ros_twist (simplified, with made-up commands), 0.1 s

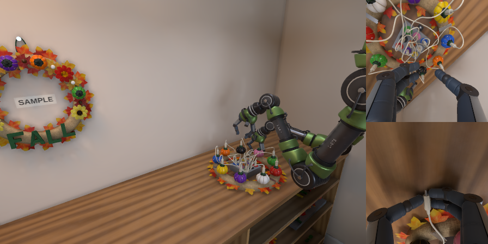R 651 -83 1, 3 21 -98, -100 -6 -4, 10, tips 0 -15 129, 12 11 128, -12 13 130. L 568 164 233, 31 -9 -95, 83 52 22, 30, tips 0 24 145, 12 -23 146, -12 -23 146. Base. Camera -62 972 630, 79 -53 -31, -56 -83 -3

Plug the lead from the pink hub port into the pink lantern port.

right_twist: {linear: {x: 0.000, y: 0.000, z: 0.000}, angular: {x: 0.00, y: 0.00, z: 0.00}}
right_gripper: {position: 0.000}
right_thumb: {thumb_x: 0.000, thumb_y: 0.024, thumb_z: -0.023}
right_index: {index_x: 0.000, index_y: -0.026, index_z: -0.014}
right_middle: {middle_x: 0.000, middle_y: -0.016, middle_z: -0.015}
left_twist: {linear: {x: 0.000, y: 0.000, z: 0.000}, angular: {x: 0.00, y: 0.00, z: 0.00}}
left_gripper: {position: 0.031}
left_thumb: {thumb_x: 0.000, thumb_y: 0.000, thumb_z: 0.000}
left_index: {index_x: 0.000, index_y: 0.000, index_z: 0.000}
left_middle: {middle_x: 0.000, middle_y: 0.000, middle_z: 0.000}
cmd_vel: {linear: {x: 0.000, y: 0.000}, angular: {z: 0.00}}
